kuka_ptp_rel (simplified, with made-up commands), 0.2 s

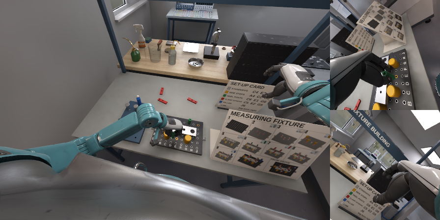R joints 42 63 -39 134 17 -69 62, 502 -269 384, 56 0 -83, 83 0 56, 65, tips 15 6 125, 24 87 125, 7 87 126. L joints 19 24 -46 120 32 -75 -1, 339 37 132, 0 0 -100, -54 84 0, 11, tips 15 -33 124, 24 -59 125, 6 -60 125. Torso joints 472. Base. Head 14 53. Camera 97 18 660, 58 15 -80, 25 -97 0

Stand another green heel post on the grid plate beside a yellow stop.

R: PTP_REL {A1 0.07, A2 -0.11, A3 -0.04, A4 0.04, A5 -0.03, A6 -0.15, A7 -0.04}
R: GRIP(66.0)
L: PTP_REL {A1 -1.58, A2 -1.65, A3 -2.38, A4 -5.72, A5 -2.09, A6 5.90, A7 -2.41}
L: GRIP(0.0)
